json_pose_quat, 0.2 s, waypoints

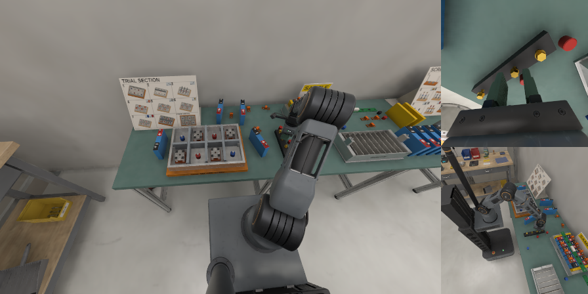R 502 -249 68, 0 0 -100, 86 -50 0, 30. Base. Head -5 56. Camera 11 160 718, 56 -5 -83, -9 -100 0
{"arm": {"position": [0.502, -0.249, 0.068], "rotation": [0.002, 0.867, 0.499, -0.001], "gripper": 0.030}, "base": [0.000, 0.000, 0.000], "head": [-0.088, 0.972]}

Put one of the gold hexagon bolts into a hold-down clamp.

{"arm": {"position": [0.502, -0.249, 0.054], "rotation": [0.002, 0.869, 0.495, 0.000]}, "head": [-0.089, 0.970]}
